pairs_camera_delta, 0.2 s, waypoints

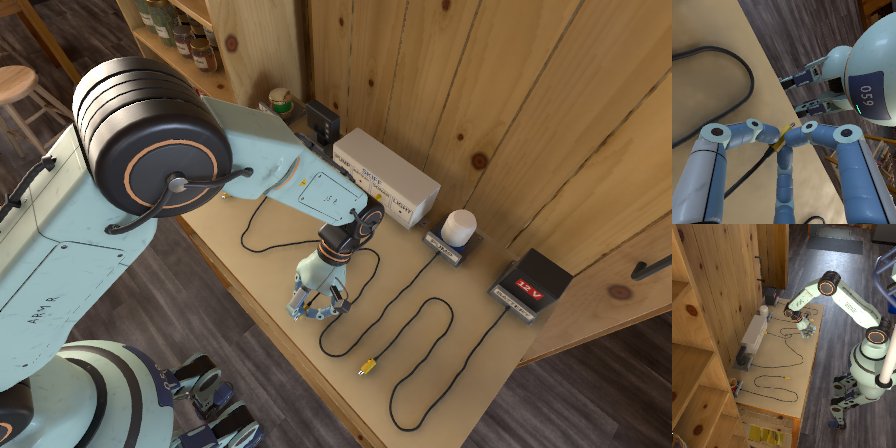R -69 178 690, -41 80 44, -91 -40 -11, 10, tips 0 -14 133, 8 5 130, -12 8 133. Base. Camera 1553, 1 -53 -85

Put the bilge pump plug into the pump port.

position x=+1 y=-14 z=-10 rotation rx=+1.0 ry=+5.4 rz=+0.8 grip=-10 thumb thumb_x=+0 thumb_y=+6 thumb_z=-4 index index_x=-1 index_y=-1 index_z=+0 middle middle_x=+7 middle_y=-8 middle_z=-6
